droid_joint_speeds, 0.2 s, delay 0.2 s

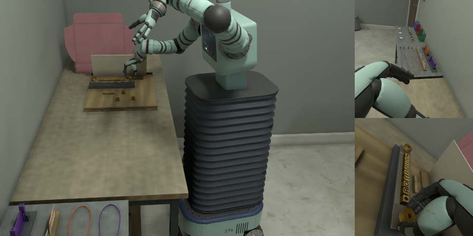R joints 13 51 -18 129 57 -123 118, 412 -334 65, 0 0 -100, 78 -62 0, 25, tips 14 20 105, 18 58 105, 4 58 106. L joints 122 76 -78 123 129 -137 -132, 484 235 458, 76 -17 -63, -2 -97 24, 81, tips 13 10 103, 18 -89 104, 3 -89 105. Torso joints 241. Base. Camera 718 1663 860, -24 -85 -46, -96 26 2

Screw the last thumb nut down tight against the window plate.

[-0.21, 0.68, 0.09, -0.28, 0.48, 1.95, -2.40, 0.66, 0.000, 0.000, 0.000, 0.000, 0.000, 0.000, 0.000, 0.000, 0.000, -0.01, -0.01, 0.00, -0.01, -0.01, 0.00, 0.00, 0.00, 0.000, 0.000, 0.000, 0.000, 0.000, 0.000, 0.000, 0.000, 0.000, 0.000, 0.000, 0.000, 0.00]
